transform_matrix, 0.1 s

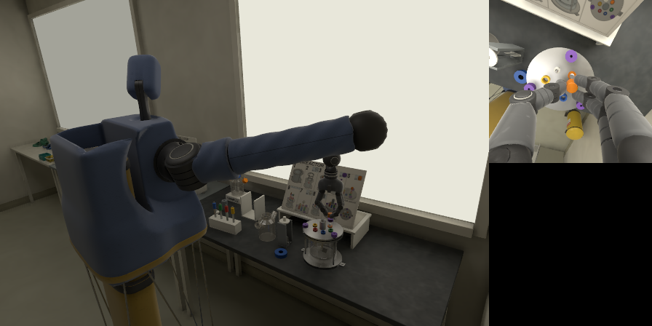R 696 -388 236, -1 0 -100, 41 -91 -1, 9, tips 0 -17 176, 15 15 178, -15 13 177. Base. Camera -449 -1109 954, 63 71 -33, 73 -68 -6
matrix: 0.913 0.408 -0.010 0.696 0.408 -0.913 0.005 -0.388 -0.008 -0.009 -1.000 0.236; gripper: 0.009; thumb: 0.000 -0.017 0.176; index: 0.015 0.015 0.178; middle: -0.015 0.013 0.177
base: 0.000 0.000 0.000

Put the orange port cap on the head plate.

matrix: 0.915 0.404 -0.010 0.696 0.404 -0.915 0.005 -0.388 -0.007 -0.009 -1.000 0.234; gripper: 0.000; thumb: 0.000 -0.009 0.173; index: 0.015 0.007 0.175; middle: -0.015 0.007 0.175
